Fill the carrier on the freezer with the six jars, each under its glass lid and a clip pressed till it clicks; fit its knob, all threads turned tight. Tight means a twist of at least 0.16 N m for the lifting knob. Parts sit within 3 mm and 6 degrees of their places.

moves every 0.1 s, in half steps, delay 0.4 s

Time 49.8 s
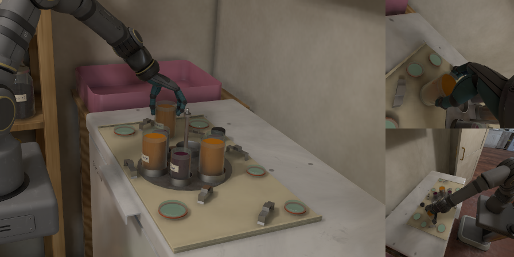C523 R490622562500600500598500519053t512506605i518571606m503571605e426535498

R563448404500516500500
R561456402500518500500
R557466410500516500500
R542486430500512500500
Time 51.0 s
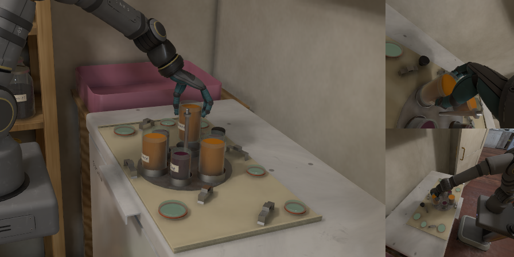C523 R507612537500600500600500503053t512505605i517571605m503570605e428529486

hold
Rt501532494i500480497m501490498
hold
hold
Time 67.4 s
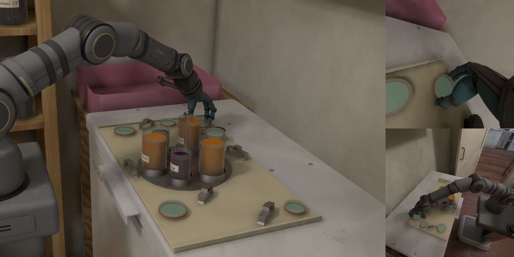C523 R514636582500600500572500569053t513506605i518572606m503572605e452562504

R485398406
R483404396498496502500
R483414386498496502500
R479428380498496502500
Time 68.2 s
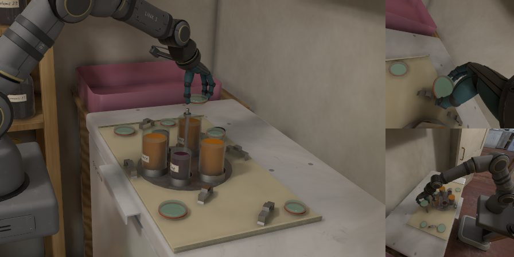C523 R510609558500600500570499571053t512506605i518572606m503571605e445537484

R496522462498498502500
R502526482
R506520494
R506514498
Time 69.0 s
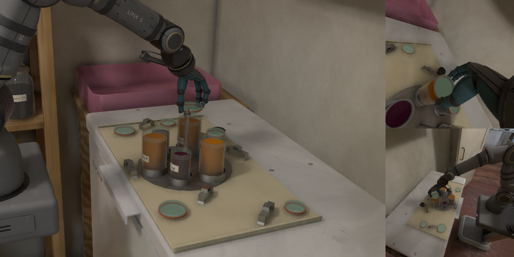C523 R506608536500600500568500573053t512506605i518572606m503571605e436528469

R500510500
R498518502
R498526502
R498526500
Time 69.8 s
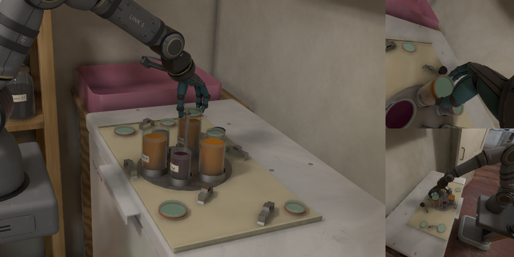C523 R506611537500600500568500573053t513506605i517572605m503571605e438528470

hold
Rt501513499i500492499m501495499
Rt500504500i500497500m500498500
R500498498t500499500i500501500m500501500
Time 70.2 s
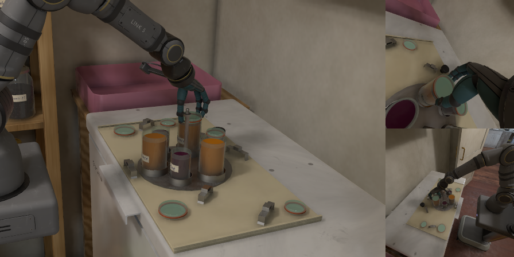C523 R506614537500600500568500573053t512506605i517572605m503571605e439529470

Rt500499500i500502500
R500496498t500499500i500502500m500502500
R500494500t500498500i500502500m500503500
R500484504t500495500i500505500m500507500
R498474510t500492500i500507500m500509500
R492466532t500494500
R482464556500502500500i500504500e492498520
R471470586
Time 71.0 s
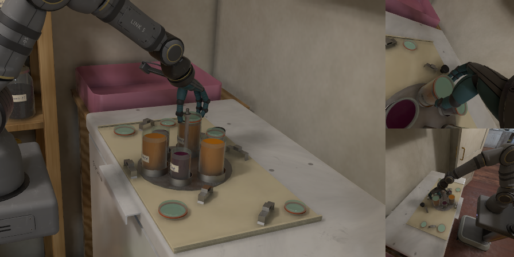C523 R506614537500600500568500573058t512503604i518574605m503573605e439529470

R465480606
R463498618
R459518620
R461538616
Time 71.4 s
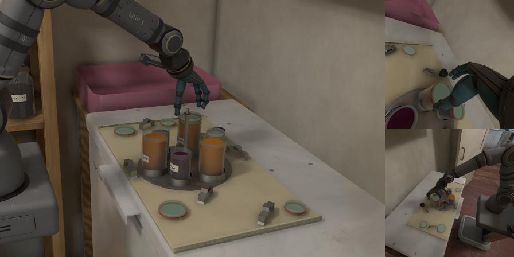C523 R505609541500600500568500573073t512496604i518581605m503582605e437528472

R461554610502502500500
R461564600
R463570586
R472566564
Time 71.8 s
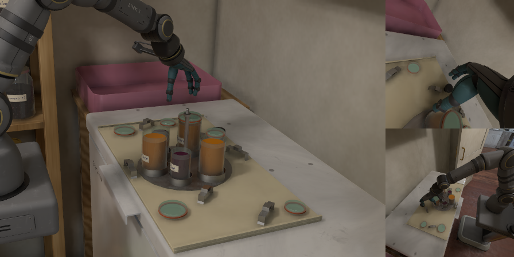C523 R499608559500600499569501573074t512496604i518582605m503582605e438531481

R484560540
R496544520
R504532508
R508518502
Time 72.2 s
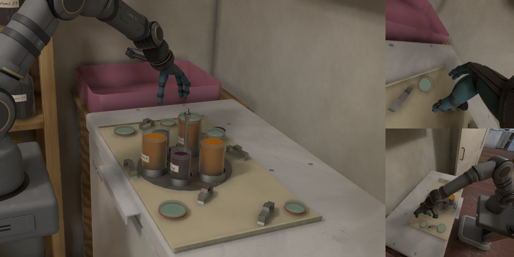C523 R492618577499600500569501572074t512496604i518582605m503582605e439539495

R506512500
R504506498
hold
hold
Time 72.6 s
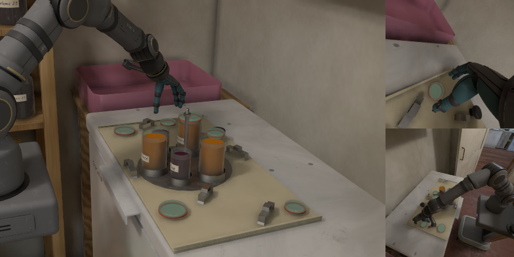C523 R490626582500600500569500572074t512496604i518582605m503582605e439544501

R502514498t500503500i500497500m500497500
R502528498t500505500i500495500m500495500
R500540498t500505500
R500542500t500505500i500496500m500495500
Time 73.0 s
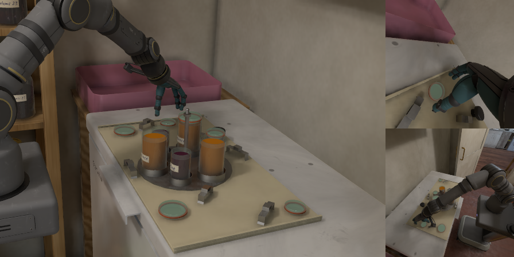C523 R491628582500600500569500572074t512496604i518582605m503582605e440545501

R500536498i500498500m500499500
R500526500t500509500i500494500m500497500
R502514498t500502500i500499500m500499500
Rt500499500
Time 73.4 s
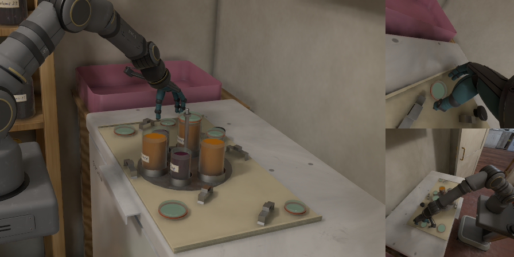C523 R491632582500600500570500572065t513500605i518578605m503578605e440546503

Rt500497500
hold
hold
Rt500502500i500498500m500497500
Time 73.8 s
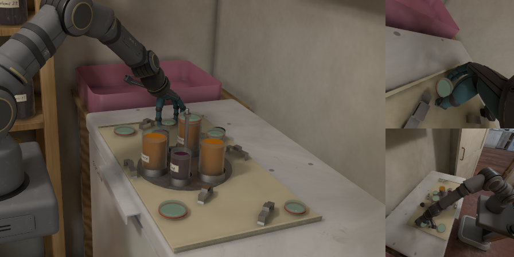C523 R491637582500600500570500572055t513507605i518573605m503575605e440548505

Rt500508500i500492500m500492500
Rt500512500i500488500m500488500
Rt500511500i500488500m500488500
Rt500510500i500490500
Rt500502500i500499500m500502500
Rt501509499i500496499m500501499
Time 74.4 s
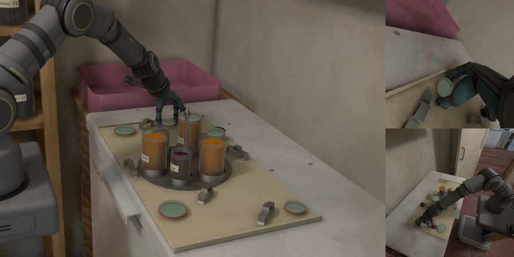C523 R491637582500600500569500572051t513508605i518571605m503571605e440549505

Rt501513498i500494499m501499499
R500496498500502500500t501514498i500492499m501497499
R500486494500504500500i499490498
R500470488500510500500t501516497i499486498m500492499
R500450472500520500500
R500436456500534500500t502517497
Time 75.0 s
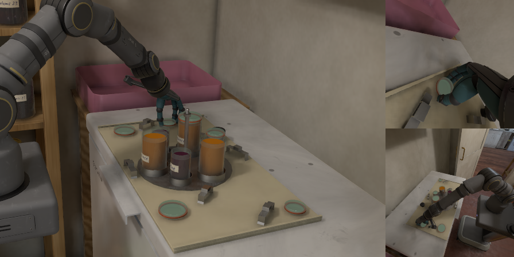C523 R491637582500600500570500572040t513513605i518566606m503566605e440549505

R498428440500542500500
R496428432500548500500
R496432426498548500500
R496436422498550500500
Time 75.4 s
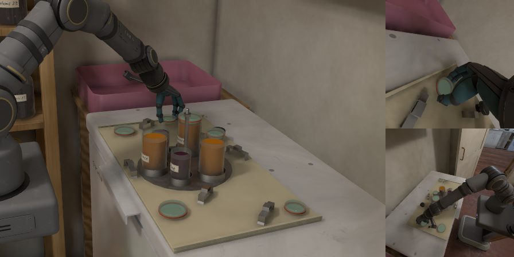C523 R491632580500600500574500567039t512513605i518565606m503564605e438546504

R499440418498550500500
R499444416500550500500
R497450412500550500500
R497456410498550500500
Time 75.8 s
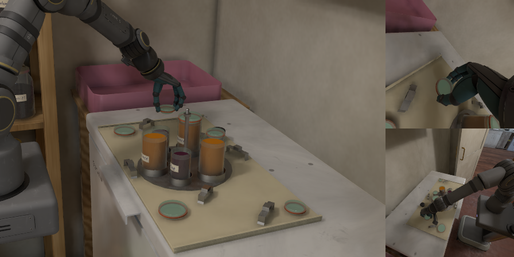C523 R490621569500600500589500545039t513513605i518565606m503564605e429537500

R495466406498550500500
R495474406498548500500
R495484404498548500500
R495492406498548500500
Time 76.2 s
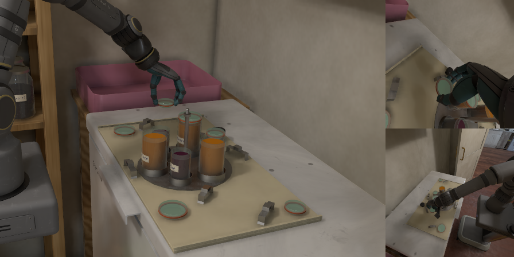C523 R490612556500600501598500519039t513513605i518565606m503564605e422531493

R495508418498540500500
R496520434498532500500
R498528458
R502528476500510502500
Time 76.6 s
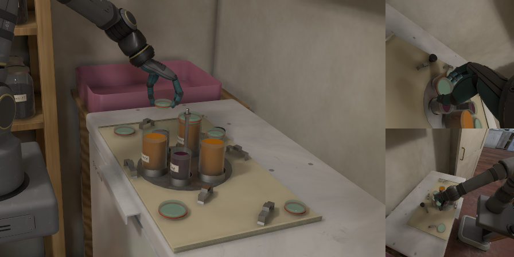C523 R489608540500600501600500491039t513513605i518565606m503564605e418526486

R504522488
R506514494
R504506496500500500500
hold
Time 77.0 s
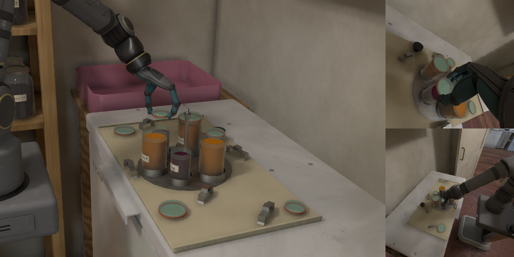C523 R488611530500600500597500474039t513513605i518565606m503564605e417525483

hold
hold
R500510498
R500518498
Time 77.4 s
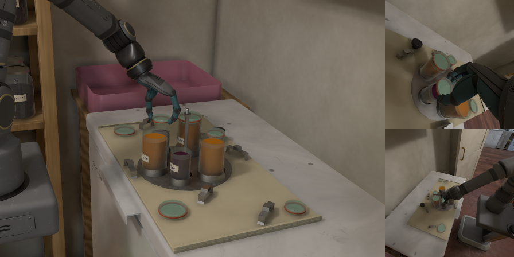C523 R489613529500600500596500473039t513513605i518565606m503564605e417525484

R498526498
R498526498
R500524498
R500518498t500518497i500488498m500495499
R502510498
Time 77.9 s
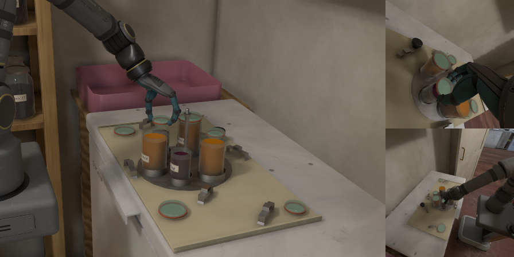C523 R488615529500600500596500474039t513513605i518565606m503564605e417526485

hold
hold
Rt501514498i499491499m500496499
Rt500505500i500497500m500499500
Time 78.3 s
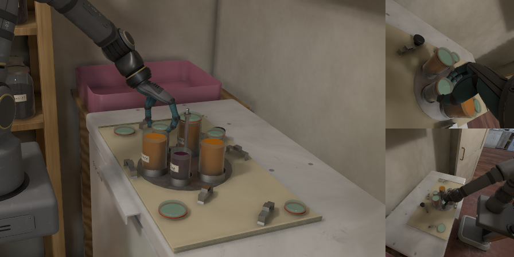C523 R488619529500600500596500474039t513513605i518565606m503564605e418527487

R502498500t500499500i500501500m500501500
Rt500499500i500501500m500501500
R502496498t500498500i500502500m500502500
R500494498t500498500i500502500m500503500
R500482498t500495500i500506500m500506500
R500470500t501490500i500510500m500511500
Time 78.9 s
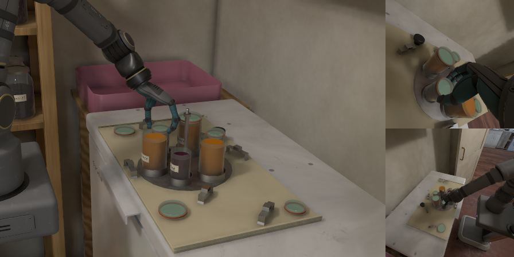C523 R488619529500600500596500474042t512511605i518566606m503565606e418527487

R496456506t501487500i500514500m500515500
R490450514
R474462534500498500500m501506499
R460482556
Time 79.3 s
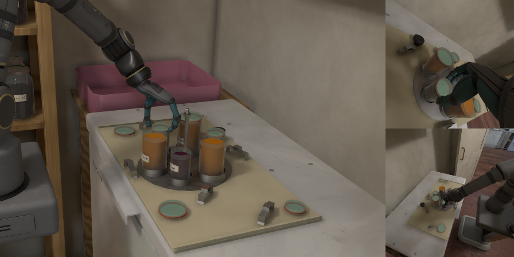C523 R488618529500600500596500474049t512508605i518570606m503569606e418526487

R443508580500496500500
R431526596500496500500
R425538602500496500500
R421540604500496500500
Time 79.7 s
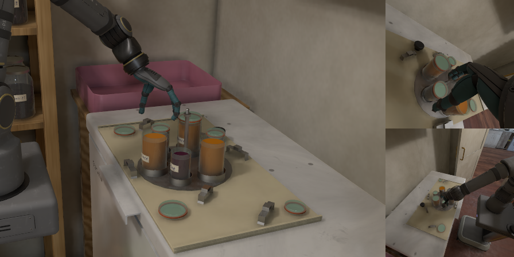C523 R486610532500600500597500474073t513496605i518582606m503582605e416525483

R421544604500496500500
R427544598500494500500
R444548576
R462548552
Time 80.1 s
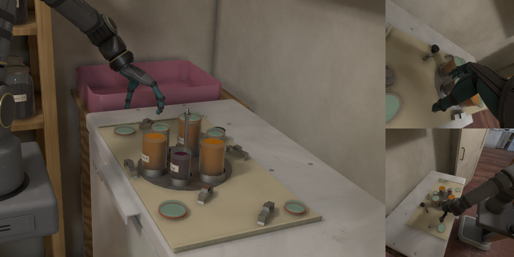C523 R474614548500600500597500476074t513496605i518583606m504582605e415528491

R482542524
R496532506
R504520496
R506512494
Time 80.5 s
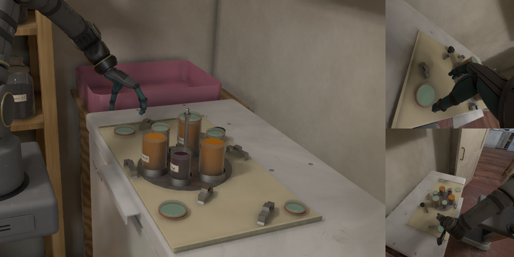C523 R463622563500600499598499478074t513496605i518583606m504582605e412535502

hold
R502502496
hold
hold
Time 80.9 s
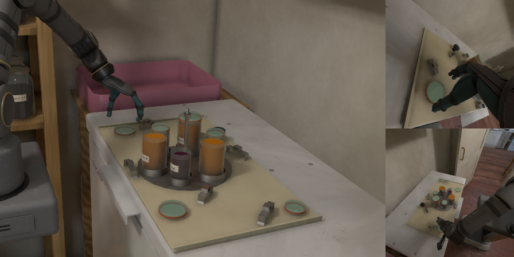C523 R462627565500600499598500479074t513496605i518583606m504582605e411538506

hold
R502514498
R500528498
R500542498
R500544500
